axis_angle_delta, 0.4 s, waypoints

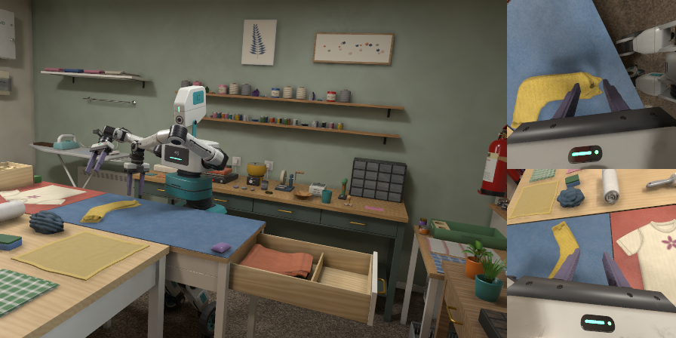R 518 -234 325, 59 33 -74, 20 -95 -26, 56. L 360 -80 206, 7 0 -100, -99 10 -7, 56. Base. Camera 1522 1558 724, -80 -58 -17, -60 80 8

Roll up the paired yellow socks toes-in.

right position: 0.1 0.1 0.1; rotation: 0.63 -0.47 0.62 0.2
left position: -0.4 -0.2 -0.3; rotation: -0.26 0.15 -0.95 0.3
